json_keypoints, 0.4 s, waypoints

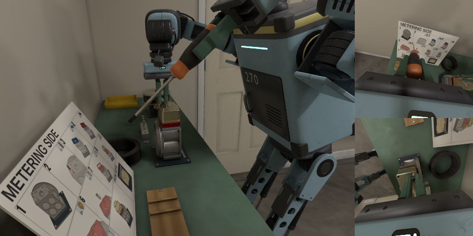R 460 23 1077, 1 0 -100, 100 1 1, 10. L 442 364 1253, 73 0 -68, 0 -100 0, 29. Base. Camera 556 735 1276, -19 -92 -35, -98 21 -3
{"right": {"points": [458.6, 24.0, 1197.2, 445.1, 23.3, 1077.0, 474.6, 23.6, 1077.3]}, "left": {"points": [354.3, 363.2, 1334.2, 442.6, 339.1, 1252.8, 442.3, 388.0, 1252.7]}, "base": [0.0, 0.0, 0.000]}

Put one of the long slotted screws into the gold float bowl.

{"right": {"points": [460.0, 23.9, 1186.6, 450.1, 23.4, 1066.6, 470.2, 23.6, 1066.6]}, "left": {"points": [354.2, 363.2, 1334.3, 442.5, 347.9, 1252.9, 442.4, 379.0, 1252.9]}, "base": [0.1, 0.1, 0.000]}
